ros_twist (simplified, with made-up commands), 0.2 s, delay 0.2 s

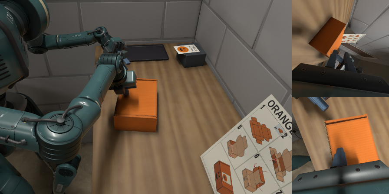R 404 184 87, 11 46 -88, 98 8 17, 0. L 377 318 119, 67 -70 -25, 32 -2 95, 24. Base. Camera 552 -490 660, -8 75 -65, 99 14 4

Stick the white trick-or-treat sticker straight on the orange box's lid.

right_twist: {linear: {x: 0.010, y: -0.004, z: 0.115}, angular: {x: 0.00, y: 0.00, z: 0.00}}
right_gripper: {position: 0.000}
left_twist: {linear: {x: 0.140, y: 0.259, z: 0.052}, angular: {x: 0.20, y: -0.15, z: 1.14}}
left_gripper: {position: 0.027}
cmd_vel: {linear: {x: 0.000, y: 0.000}, angular: {z: 0.00}}
